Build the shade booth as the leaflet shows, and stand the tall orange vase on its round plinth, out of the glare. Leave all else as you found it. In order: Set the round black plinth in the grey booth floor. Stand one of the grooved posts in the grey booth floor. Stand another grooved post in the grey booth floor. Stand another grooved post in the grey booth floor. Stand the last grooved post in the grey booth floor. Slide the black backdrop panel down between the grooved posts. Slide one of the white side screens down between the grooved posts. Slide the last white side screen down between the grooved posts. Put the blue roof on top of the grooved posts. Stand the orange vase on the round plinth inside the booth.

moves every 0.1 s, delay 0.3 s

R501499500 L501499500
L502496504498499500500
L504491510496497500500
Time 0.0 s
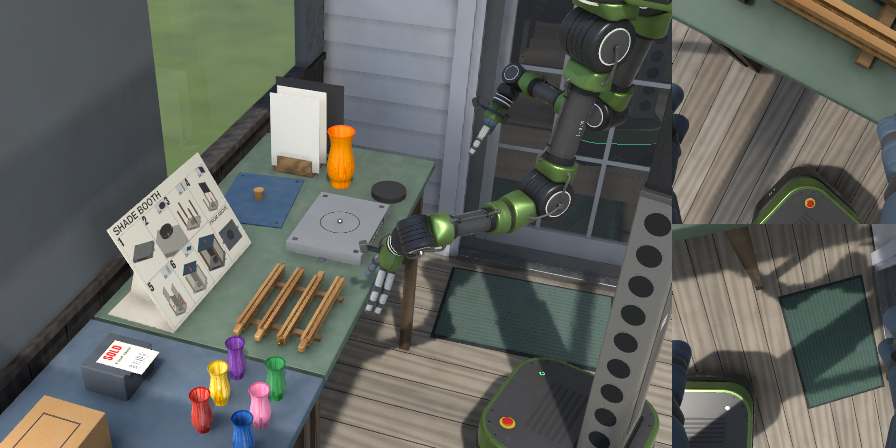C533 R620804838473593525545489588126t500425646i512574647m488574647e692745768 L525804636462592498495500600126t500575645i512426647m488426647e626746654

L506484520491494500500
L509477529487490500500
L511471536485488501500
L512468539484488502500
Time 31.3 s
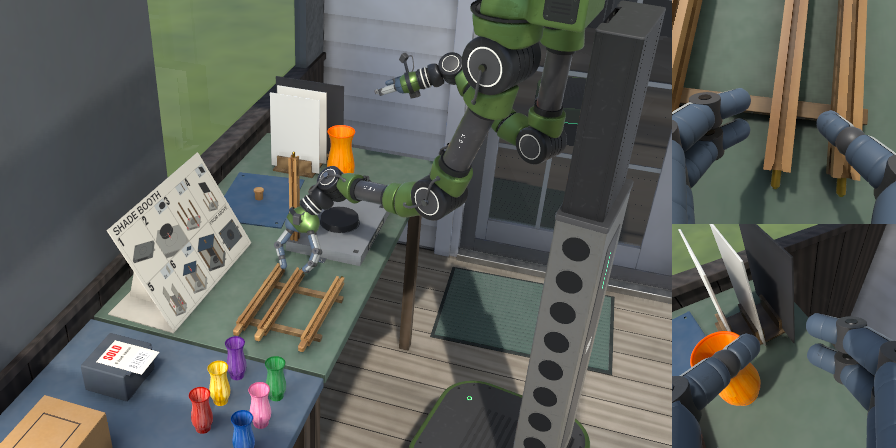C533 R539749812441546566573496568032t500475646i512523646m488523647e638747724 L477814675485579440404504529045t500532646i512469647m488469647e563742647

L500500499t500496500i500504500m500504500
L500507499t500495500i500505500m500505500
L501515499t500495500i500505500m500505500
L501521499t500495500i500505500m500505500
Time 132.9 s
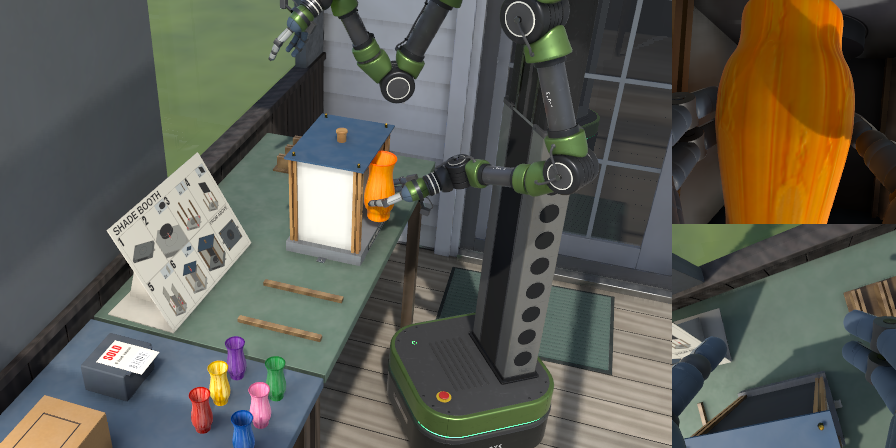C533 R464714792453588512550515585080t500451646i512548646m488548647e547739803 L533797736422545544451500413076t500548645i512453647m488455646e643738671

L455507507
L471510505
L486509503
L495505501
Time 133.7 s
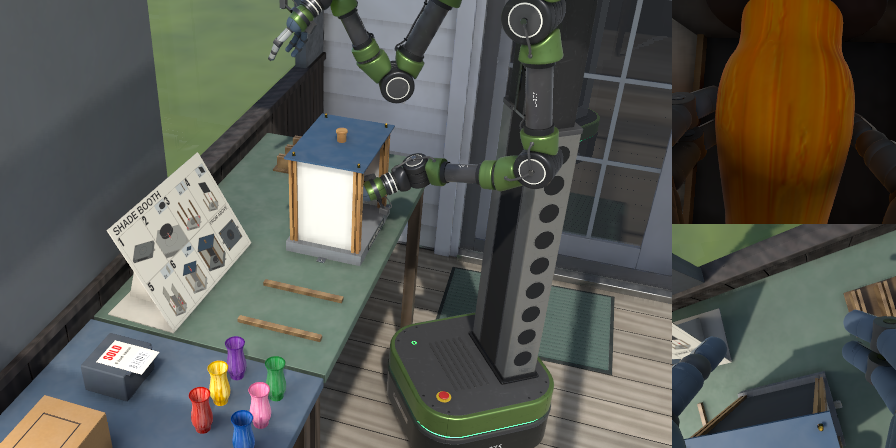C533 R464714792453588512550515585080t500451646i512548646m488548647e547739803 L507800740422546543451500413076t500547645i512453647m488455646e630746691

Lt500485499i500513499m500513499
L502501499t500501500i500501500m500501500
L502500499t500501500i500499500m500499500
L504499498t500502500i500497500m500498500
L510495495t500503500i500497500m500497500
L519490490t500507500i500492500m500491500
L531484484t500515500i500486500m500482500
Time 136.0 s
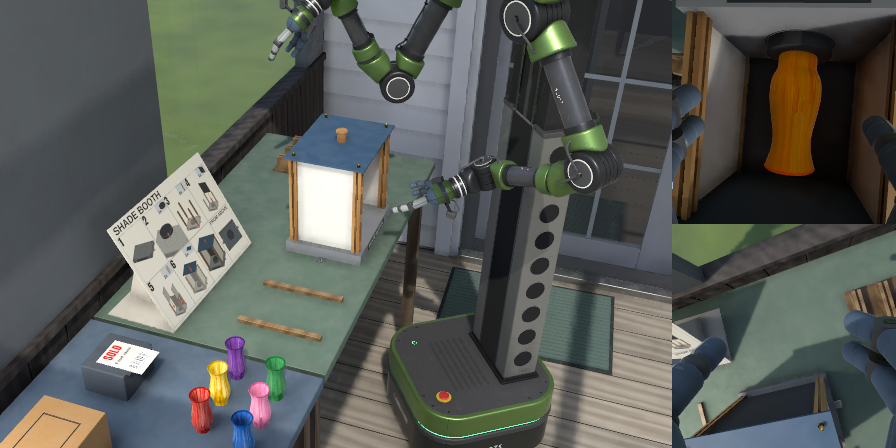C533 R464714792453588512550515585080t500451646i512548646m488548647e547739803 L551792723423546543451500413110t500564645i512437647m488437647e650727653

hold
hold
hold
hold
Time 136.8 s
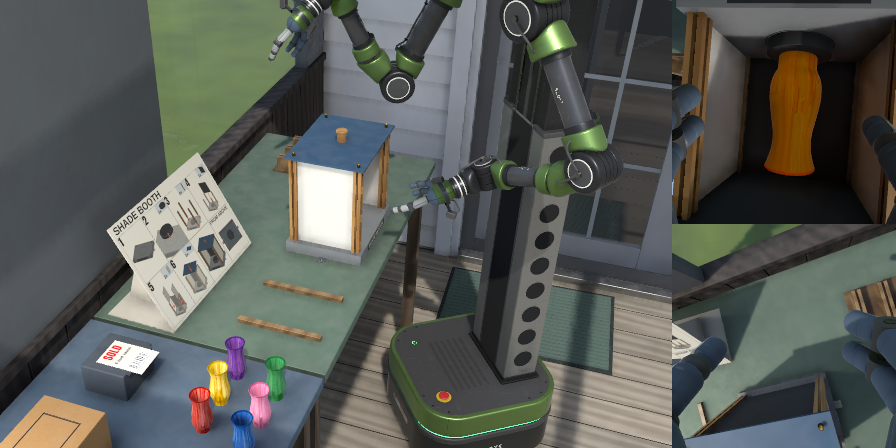C533 R464714792453588512550515585080t500451646i512548646m488548647e547739803 L551792723423546543451500413110t500564645i512437647m488437647e650727653

done
